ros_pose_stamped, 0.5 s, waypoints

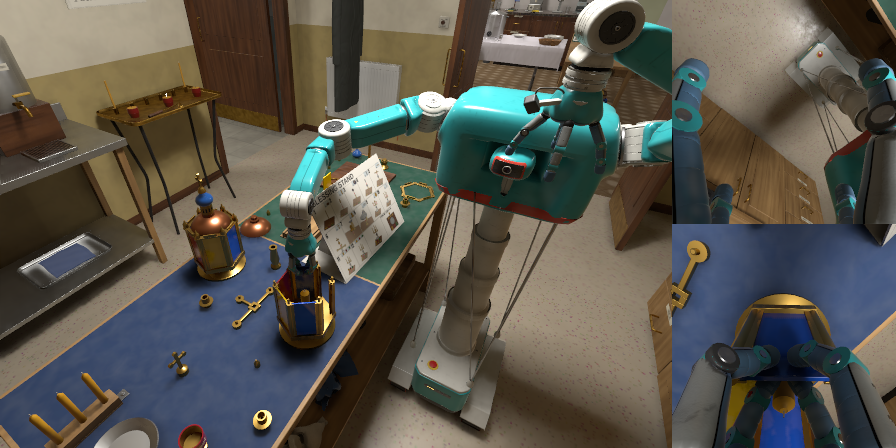R 560 -415 966, 0 1 -100, 14 99 1, 13, tips 0 -14 122, 13 0 123, 0 13 122, -12 0 122. L 414 67 1359, 0 0 -100, 0 -100 0, 126, tips 0 73 123, 73 0 123, 0 -73 123, -73 0 123. Base. Camera 1112 22 1645, -69 -41 -60, -51 86 -1
right_pose: {position: {x: 0.5604, y: -0.4153, z: 0.9664}, orientation: {x: -0.071, y: -0.997, z: -0.005, w: 0.000}}
right_gripper: {position: 0.0129}
right_thumb: {thumb_x: 0.0000, thumb_y: -0.0135, thumb_z: 0.1220}
right_index: {index_x: 0.0127, index_y: 0.0000, index_z: 0.1230}
right_middle: {middle_x: 0.0000, middle_y: 0.0128, middle_z: 0.1222}
right_ring: {ring_x: -0.0123, ring_y: 0.0000, ring_z: 0.1225}
left_pose: {position: {x: 0.4140, y: 0.0669, z: 1.3585}, orientation: {x: 1.000, y: 0.000, z: -0.001, w: 0.001}}
left_gripper: {position: 0.1261}
left_thumb: {thumb_x: 0.0000, thumb_y: 0.0727, thumb_z: 0.1231}
left_index: {index_x: 0.0728, index_y: 0.0000, index_z: 0.1231}
left_middle: {middle_x: 0.0000, middle_y: -0.0728, middle_z: 0.1231}
left_ring: {ring_x: -0.0728, ring_y: 0.0000, ring_z: 0.1231}
base: {forward: 0.0000, left: 0.0000, turn_left: 0.000}

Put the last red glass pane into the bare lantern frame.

right_pose: {position: {x: 0.5570, y: -0.4258, z: 1.0141}, orientation: {x: -0.055, y: -0.998, z: -0.005, w: 0.000}}
right_gripper: {position: 0.0248}
right_thumb: {thumb_x: 0.0000, thumb_y: -0.0195, thumb_z: 0.1232}
right_index: {index_x: 0.0194, index_y: 0.0000, index_z: 0.1232}
right_middle: {middle_x: 0.0000, middle_y: 0.0189, middle_z: 0.1227}
right_ring: {ring_x: -0.0190, ring_y: 0.0000, ring_z: 0.1229}
left_pose: {position: {x: 0.4140, y: 0.0671, z: 1.3586}, orientation: {x: 1.000, y: 0.000, z: -0.001, w: 0.001}}
base: {forward: 0.0002, left: 0.0000, turn_left: 0.000}
